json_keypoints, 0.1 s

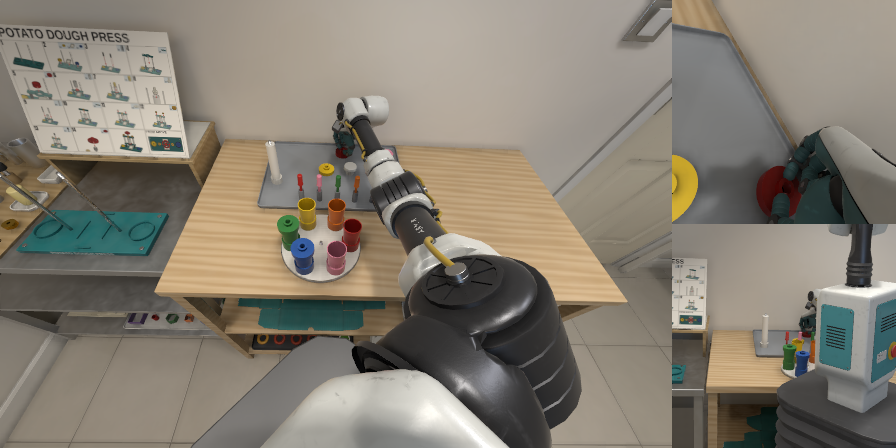R 573 -605 11, 0 0 -100, 98 -21 0, 6, tips 18 32 106, 18 62 107, 7 44 67, -10 40 60, -21 40 54. Base. Head -44 50. Camera 75 -59 556, 42 -45 -79, -70 -72 4
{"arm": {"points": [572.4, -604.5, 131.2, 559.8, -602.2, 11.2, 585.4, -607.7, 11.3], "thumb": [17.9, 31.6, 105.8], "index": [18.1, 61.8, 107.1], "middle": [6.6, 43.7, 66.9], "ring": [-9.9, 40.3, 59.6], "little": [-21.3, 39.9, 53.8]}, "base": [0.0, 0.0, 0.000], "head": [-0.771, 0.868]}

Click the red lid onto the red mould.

{"arm": {"points": [572.3, -604.1, 142.7, 562.3, -602.3, 22.7, 581.8, -606.5, 22.7], "thumb": [18.2, 36.0, 104.0], "index": [18.7, 56.2, 104.8], "middle": [6.6, 43.7, 64.3], "ring": [-10.0, 40.8, 57.9], "little": [-21.2, 40.8, 52.1]}, "base": [0.1, 0.1, 0.000]}
